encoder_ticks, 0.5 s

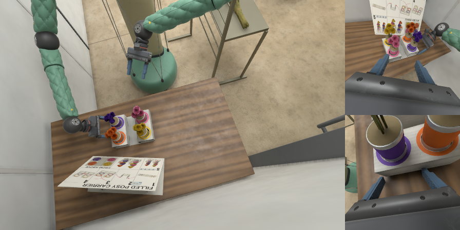R joints 36 24 -38 63 -102 77 -85, 858 -180 24, -7 63 -77, 99 11 0, 100. L joints 88 38 -126 127 1 -61 -76, 667 48 263, 75 -33 -58, -41 -91 0, 70. Torso joints 939. Base. Camera 1168 248 1059, -32 -4 -95, 9 99 -7
2456,2325,1612,2763,891,2924,1079,100,3050,2485,619,3499,2055,1356,1186,70,939,0,0,2048

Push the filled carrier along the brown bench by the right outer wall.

2462,2331,1610,2762,898,2936,1070,100,3050,2485,619,3499,2055,1356,1186,70,939,0,0,2048
